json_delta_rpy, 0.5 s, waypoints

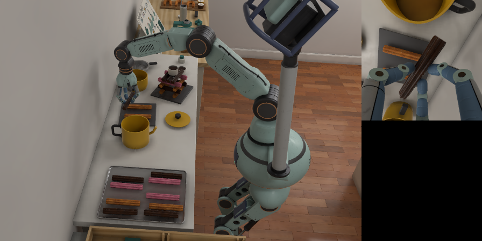R 607 -64 987, -1 1 -100, 100 -3 -1, 25, tips 0 -22 147, 16 11 146, -16 11 145. Base. Camera 134 1317 2036, 12 -77 -63, -98 -19 5

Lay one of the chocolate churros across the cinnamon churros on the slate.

{"arm": {"position": {"x": 16.1, "y": -55.4, "z": -56.6}, "rotation": {"roll": -0.3, "pitch": -0.3, "yaw": 14.2}, "grip": 0.07, "thumb": {"thumb_x": 0.0, "thumb_y": 5.0, "thumb_z": -1.7}, "index": {"index_x": -2.3, "index_y": -3.0, "index_z": -1.3}, "middle": {"middle_x": 2.0, "middle_y": -2.7, "middle_z": -1.2}}, "base": {"forward": -0.1, "left": -0.1, "turn_left": 0.0}}
